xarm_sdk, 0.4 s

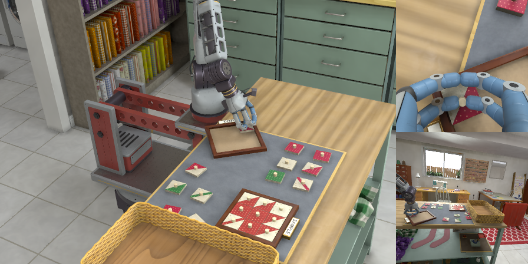R 626 -221 34, 44 16 -89, 32 -95 -1, 0, tips 18 -8 130, 18 5 130, -18 12 130, -18 -12 131. Base. Camera 1345 -1745 1154, -44 70 -56, 87 50 -6
arm.set_servo_cartesian([625.8, -220.5, 33.7, -179.4, -27.7, 18.4])
arm.set_gripper_position(0)
arm.move_thumb(18.4, -8.3, 129.9)
arm.move_index(18.4, 4.7, 129.9)
arm.move_middle(-18.4, 12.2, 130.4)
arm.move_ring(-18.4, -11.6, 130.5)
base.move(0.0, 0.0, 0.0)

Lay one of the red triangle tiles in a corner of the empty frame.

arm.set_servo_cartesian([625.8, -220.5, 31.7, -179.4, -27.7, 18.4])
arm.move_thumb(18.4, -7.7, 129.1)
arm.move_index(18.4, 3.6, 128.8)
arm.move_middle(-18.4, 8.6, 128.8)
arm.move_ring(-18.4, -8.9, 129.3)
base.move(-0.1, 0.2, 0.0)
